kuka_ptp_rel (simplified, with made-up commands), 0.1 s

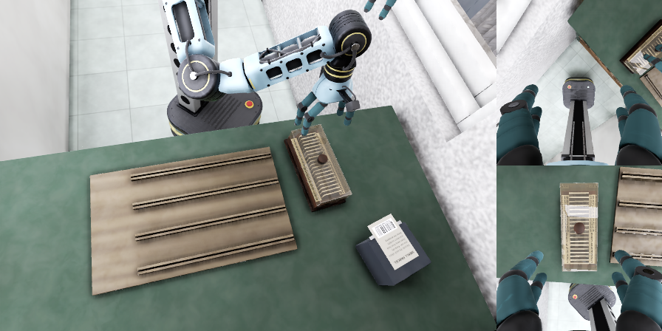R joints 51 40 -37 102 47 -115 164, 525 -274 166, 20 -17 -97, -65 -76 0, 101, tips 18 -59 131, 19 58 131, -19 59 132, -19 -59 131. L joints 120 6 -99 65 -61 98 -32, 494 -4 335, 0 0 -100, 0 -100 0, 112, tips 19 66 131, 19 -66 131, -19 -66 131, -19 66 131. Torso joints 679. Base. Camera 526 -727 759, -14 38 -92, 84 54 10

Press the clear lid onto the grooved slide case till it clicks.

END
